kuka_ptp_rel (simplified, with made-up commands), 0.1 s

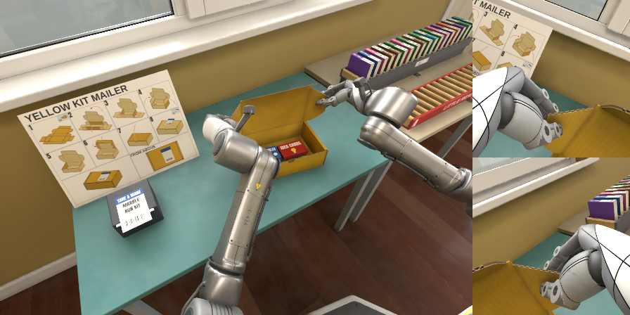R joints 24 17 -33 111 -15 -72 109, 695 -102 171, 59 55 -59, 70 -71 4, 0, tips 17 41 133, 24 55 134, 7 56 136, -12 60 131. L joints 20 26 -25 113 -2 -64 104, 702 190 171, 57 -58 -58, -73 -68 -3, 0, tips 17 -42 134, 24 -56 135, 7 -59 135, -12 -62 130. Torso joints 646. Base. Camera 157 329 649, 64 -17 -75, -32 -94 -7

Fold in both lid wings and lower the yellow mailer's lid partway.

R: PTP_REL {A1 0.15, A2 -0.99, A3 -1.16, A4 -0.62, A5 -2.67, A6 -1.80, A7 2.12}
L: PTP_REL {A1 -0.34, A2 -1.65, A3 -0.58, A4 -0.12, A5 -3.39, A6 -1.31, A7 1.38}
